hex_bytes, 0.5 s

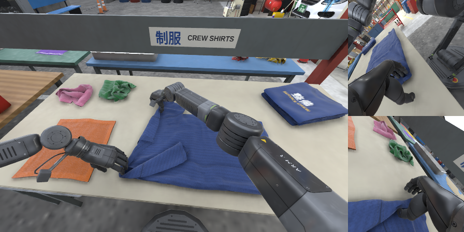R -95 529 555, -11 99 13, -63 -16 76, 57, tips 15 11 124, 21 83 125, 4 83 125, -12 83 122, -27 85 109. L -235 525 198, 5 100 -1, -99 5 9, 58, tips 15 -10 124, 21 -83 125, 4 -83 125, -12 -84 121, -28 -86 109. Base. Head 5 44. Camera 1354, 0 74 67, 100 0 0

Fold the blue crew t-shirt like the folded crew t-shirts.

97E89581281C8118026778008008008008008008008008008008008008008008007F78CD7F77A37FA806675800800800800800800800800800800800800800800800800800800800800
